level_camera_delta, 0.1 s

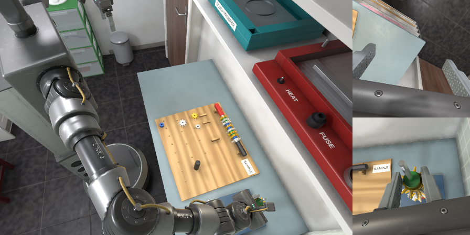R 312 758 131, 69 65 32, 42 0 -91, 31. L -320 524 887, 0 100 0, -54 0 84, 110. Base. Camera 1017, 1 83 55, 100 -1 0

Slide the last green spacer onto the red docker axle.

R499500501500500500511 L499500500 B500500500
